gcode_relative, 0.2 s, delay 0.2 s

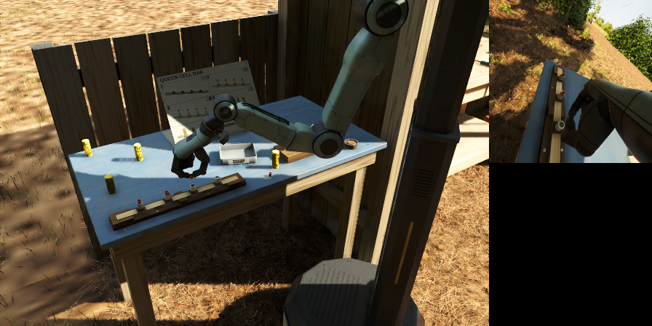R 572 260 922, 1 1 -100, 88 47 1, 0, tips 22 41 128, 25 68 131, 8 54 78, -13 50 69. Base. Camera -4 1171 1641, 33 -78 -53, -93 -38 -2

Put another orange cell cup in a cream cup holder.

G91 G1 X0.0 Y0.0 Z0.0 A0.0 B0.0 C0.0 S0.0
